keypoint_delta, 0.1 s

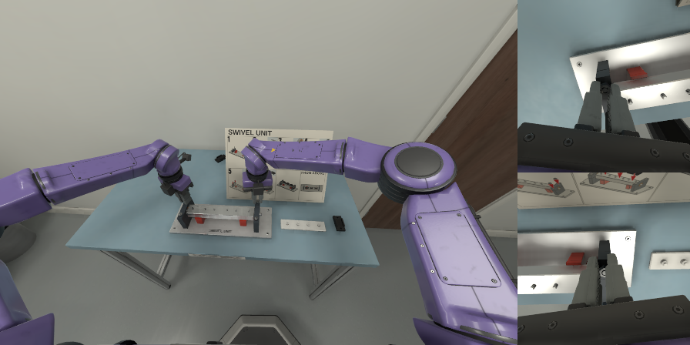R -5 521 382, 0 100 -1, 100 1 9, 12. L -274 522 382, 0 100 1, 90 0 -43, 12. Base. Camera 1481, 0 71 71, 100 0 0

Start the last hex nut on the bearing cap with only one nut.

R505500500515501515488500491 L494500503479500494519500502 B500500500
